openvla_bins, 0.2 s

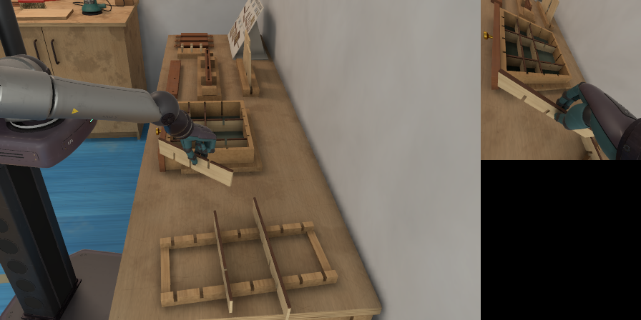R -119 -3 1045, -1 81 59, 60 -46 65, 1, tips 15 41 124, 24 56 125, 6 57 125, -10 41 58, -20 38 56. Base. Camera 724, 2 -82 -57

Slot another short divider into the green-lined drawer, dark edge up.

131 107 159 129 106 112 0 128 128 128 128 128 128 128 128 128 128 128 128 128 128 128 128 128 128
